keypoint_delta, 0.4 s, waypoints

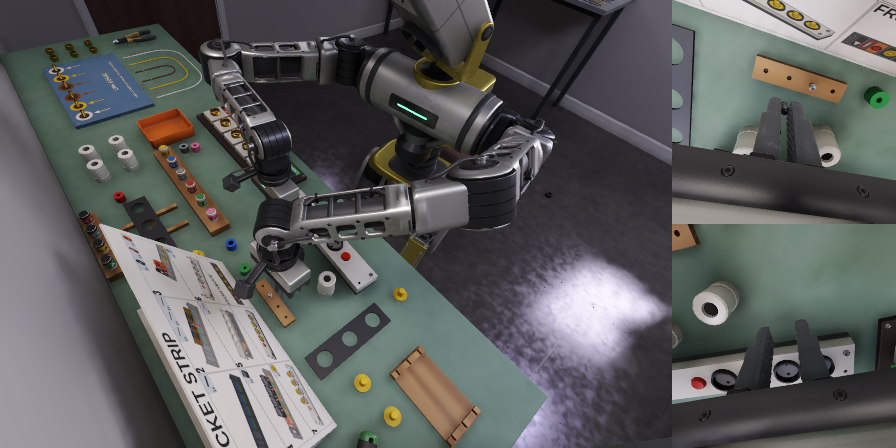R -82 600 485, 0 100 0, -64 0 77, 22. L -54 607 303, -1 100 0, -70 0 72, 8. Base. Camera 696, 7 79 61, 100 -9 0

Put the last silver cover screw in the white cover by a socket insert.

R500501465514499521486499476 L581483525501499485503499516 B500500500
